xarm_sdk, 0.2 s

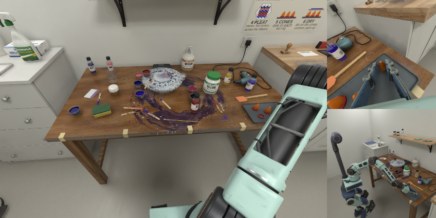R 560 -604 38, 71 -41 -57, -50 -86 1, 25. Base. Head -4 45. Camera 1 129 615, 71 -5 -71, -7 -100 0
arm.set_servo_cartesian([559.9, -604.2, 38.3, 179.4, -55.0, -29.6])
arm.set_gripper_position(153)
base.move(0.0, 0.0, 0.0)
head.move(-4.0, 44.9)

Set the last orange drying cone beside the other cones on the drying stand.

arm.set_servo_cartesian([560.0, -604.1, 38.2, 179.4, -55.0, -29.5])
arm.set_gripper_position(139)
